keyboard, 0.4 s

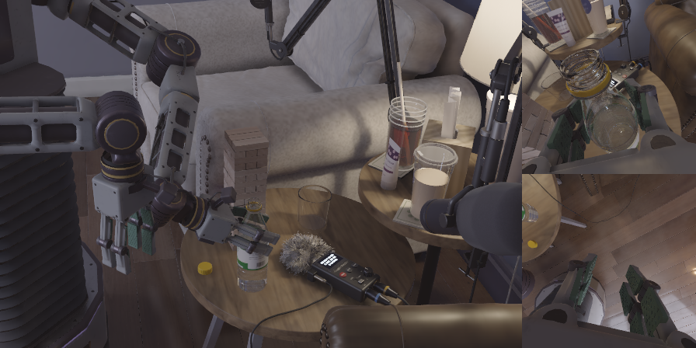R -184 703 919, 1 100 0, -53 1 -84, 49. L 37 847 1177, 84 47 27, 31 0 -95, 59. Camera 1466, 2 51 86, 100 -4 0

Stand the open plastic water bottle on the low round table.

L> d1 f9 w1 x2
